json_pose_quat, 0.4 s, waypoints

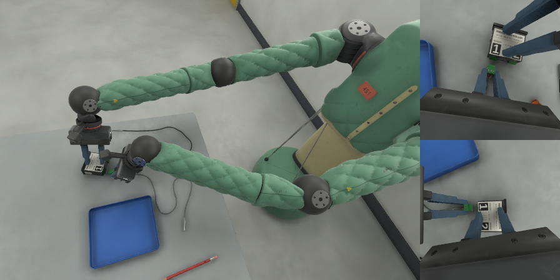R 1115 -287 45, 21 43 -88, 93 -37 5, 34. L 1066 -231 19, 46 -29 -84, -53 -85 0, 15. Camera 1047 147 748, -39 -41 -82, -86 48 17
{"right": {"position": [1.115, -0.287, 0.045], "rotation": [0.119, -0.800, -0.547, -0.215], "gripper": 0.034}, "left": {"position": [1.066, -0.231, 0.019], "rotation": [0.080, 0.922, -0.263, 0.273], "gripper": 0.015}}

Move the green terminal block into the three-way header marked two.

{"right": {"position": [1.116, -0.286, 0.024], "rotation": [0.113, -0.802, -0.548, -0.209]}, "left": {"position": [1.051, -0.264, 0.017], "rotation": [0.083, 0.920, -0.263, 0.280], "gripper": 0.000}}
